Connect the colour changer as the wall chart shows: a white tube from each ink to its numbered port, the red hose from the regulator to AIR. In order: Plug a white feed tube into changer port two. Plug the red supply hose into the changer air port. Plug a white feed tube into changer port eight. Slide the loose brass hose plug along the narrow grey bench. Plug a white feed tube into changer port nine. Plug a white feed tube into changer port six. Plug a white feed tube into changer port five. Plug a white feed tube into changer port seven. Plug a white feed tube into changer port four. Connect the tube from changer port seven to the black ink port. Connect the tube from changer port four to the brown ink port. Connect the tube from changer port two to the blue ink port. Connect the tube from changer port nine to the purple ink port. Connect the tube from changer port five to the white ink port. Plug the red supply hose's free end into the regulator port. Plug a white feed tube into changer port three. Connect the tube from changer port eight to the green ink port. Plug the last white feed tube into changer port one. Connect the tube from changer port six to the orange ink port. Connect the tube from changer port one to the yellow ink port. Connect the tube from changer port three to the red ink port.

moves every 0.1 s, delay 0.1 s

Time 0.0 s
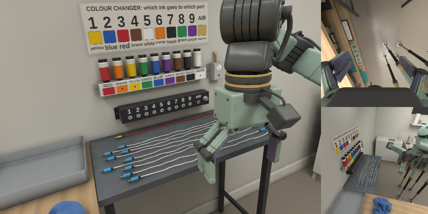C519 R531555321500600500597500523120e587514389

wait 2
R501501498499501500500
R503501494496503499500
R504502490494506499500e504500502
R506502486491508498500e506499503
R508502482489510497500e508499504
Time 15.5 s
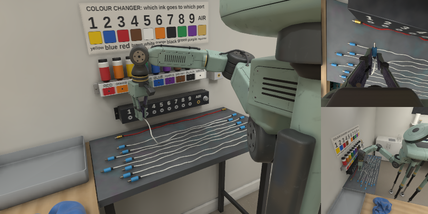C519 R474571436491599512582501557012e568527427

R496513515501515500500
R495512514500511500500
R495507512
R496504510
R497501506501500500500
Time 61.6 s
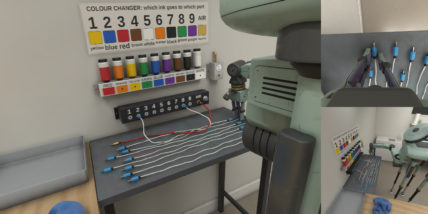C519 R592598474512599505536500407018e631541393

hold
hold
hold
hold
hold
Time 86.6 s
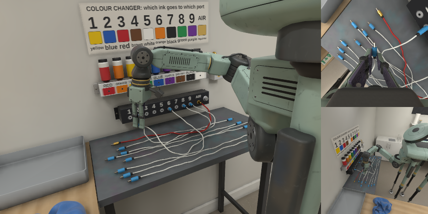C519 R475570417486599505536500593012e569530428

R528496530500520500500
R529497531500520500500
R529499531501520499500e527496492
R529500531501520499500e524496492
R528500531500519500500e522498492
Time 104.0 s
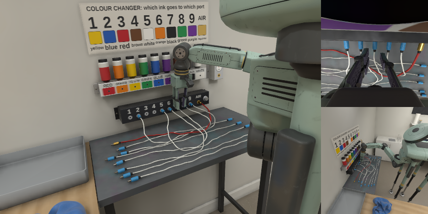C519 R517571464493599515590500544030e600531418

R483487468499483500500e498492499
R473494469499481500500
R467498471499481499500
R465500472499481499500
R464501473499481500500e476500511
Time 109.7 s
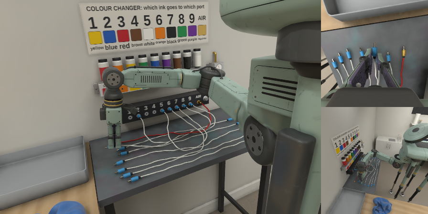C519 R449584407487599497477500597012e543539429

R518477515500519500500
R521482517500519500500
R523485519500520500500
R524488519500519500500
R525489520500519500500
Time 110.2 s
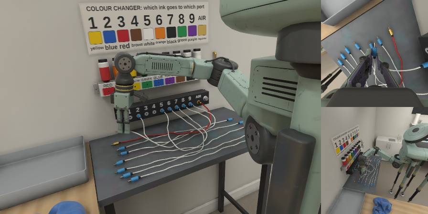C519 R461574416486599502516500599012e557531429

R525490520500519500500e526490497
R525492520500519500500e525489496
R525493521500520500500
R526494521500520500500
R526497521500519500500
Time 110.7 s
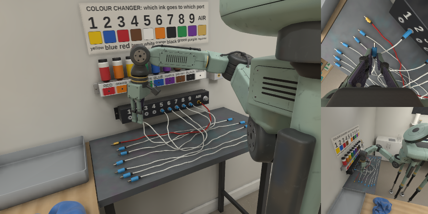C519 R474569427487599507549500587012e570528427

R526498521500519500500
R526499521500520500500e523495494
R526500521501520499500e522493493
R525502522501519499500e521494493
R522504523500519500500
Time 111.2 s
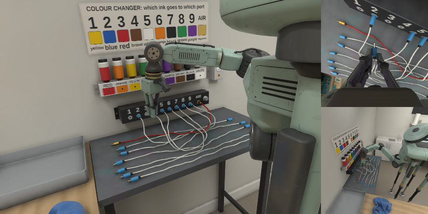C519 R487569437490599511574500567012e580526424

R515509525500519500500
R507514524500518500500
R498515520501514500500
R495513517501510500500
R494508514501505500500
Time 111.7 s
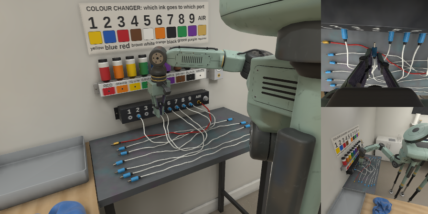C519 R491575449494599514591500541012e583528424

R495504510
R497502505
R499501502500500500500
hold
hold
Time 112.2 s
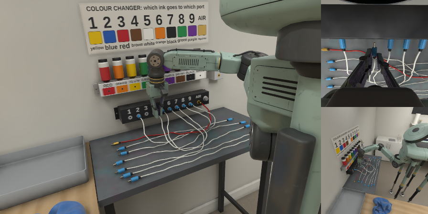C519 R489576452494599514592500540012e581528425

hold
hold
hold
R499499502
R499499504
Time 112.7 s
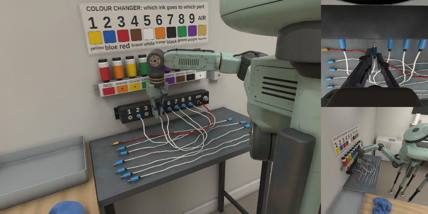C519 R489576452494599514592500540012e581528425

R498500506e498498500
R497501506e497498500
R497500505e497498500
R497499505
hold
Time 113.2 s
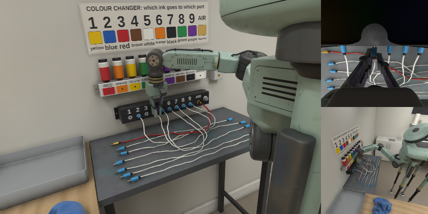C519 R488576455494599514592500540012e579528425

hold
hold
hold
R498500504501500501500
R497500507
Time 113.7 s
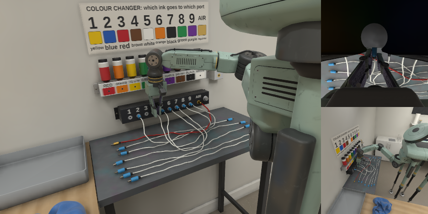C519 R488576455494599514592500540012e578528425

R496499508
R496500509
R497500508
R498500505502500501500
hold
hold
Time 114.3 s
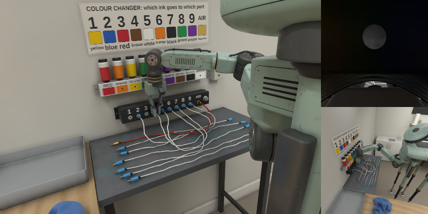C519 R487576457494599513592500540012e577528426

R499500502
R501500499
R501500498
hold
hold
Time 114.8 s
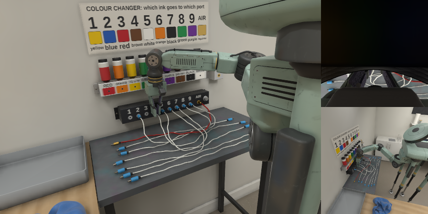C519 R487576457493599515592500540012e578528425

R501499499500500500513
hold
hold
hold
hold
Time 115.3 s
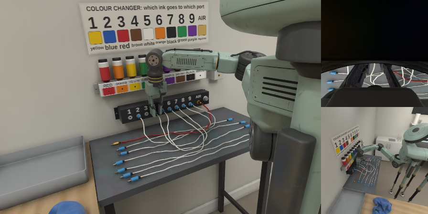C519 R488576456493599515592500540025e579528425

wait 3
R501495497500500500505
R503490493500499500500
R505483487500495500500
R506481483499489500500
R504483479499485500500e508493496
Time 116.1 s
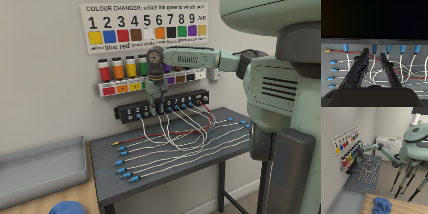C519 R489572453493599515590500543030e580527424

R500488476500482499500e505495497
R493492474500480499500e499499500
R488496474499480500500e494502502
R485499475499481500500
R484500476499481500500
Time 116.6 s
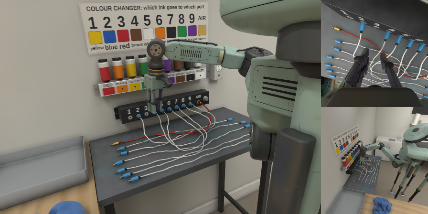C519 R487566440489599511570500571030e581526424

R483501476499481499500
R483502476500481499500
R483503477500481500500
R484504477499481500500e486505504
R484505477499480500500e484505504
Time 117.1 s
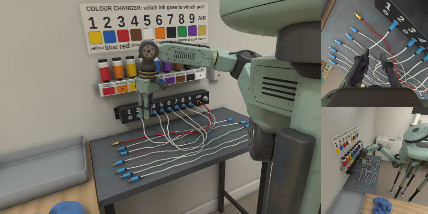C519 R479567429487599507545500589030e575528426

R484506477500481500500e483504503
R483507478500481500500e482504503
R483508477500480500500
R484509478500480500500
R484510478500481500500
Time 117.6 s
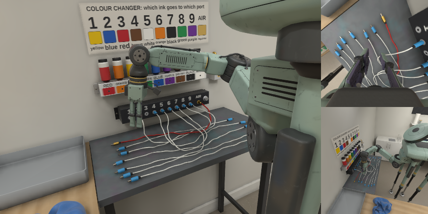C519 R470570417486599502511500599030e566530428

R484511478500481499500
R484512478500481499500
R486513480500481500500
R487515481499481500500e483509501
R488517482500481500500
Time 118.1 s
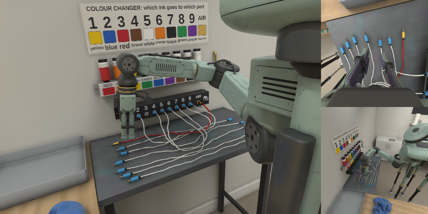C519 R461577405487599497473500596030e553536429

R489519485500482500500
R492519489500485500500
R494519493500489500500
R497516496500493500500
R499512498
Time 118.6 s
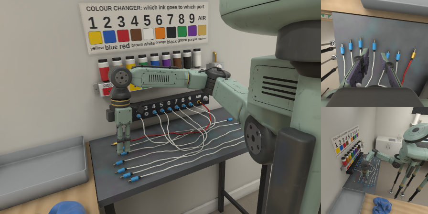C519 R457586399489599493449500586030e548541430

R500506499
R500502500
hold
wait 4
R499505500500501500488
R499511499500503500500e500501500
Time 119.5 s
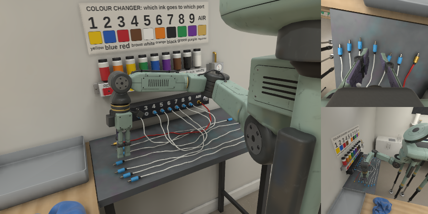C519 R456589398489599493447500585030e548543430

R499518499500503500500
R500520500500503500500
R500517500
R500511500500501500500
R500505500
